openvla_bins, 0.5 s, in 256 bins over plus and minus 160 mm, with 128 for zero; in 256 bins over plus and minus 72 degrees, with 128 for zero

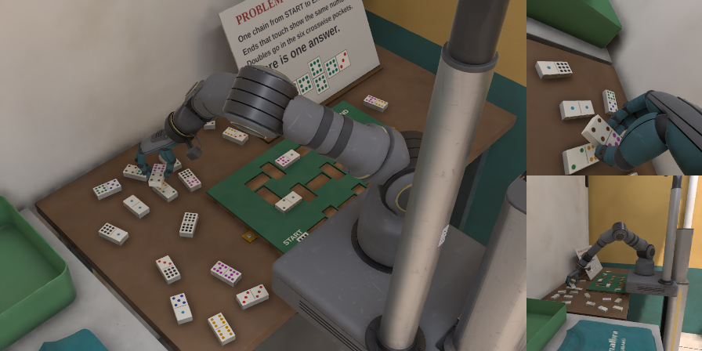R -215 -6 1357, -1 71 71, -99 -10 8, 22, tips 13 23 104, 18 57 105, 3 58 105. Base. Camera 1017, 0 -71 -70

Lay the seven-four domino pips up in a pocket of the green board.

219 109 147 128 172 172 24 128 128 128 128 128 128 128 128 128 128 128 128
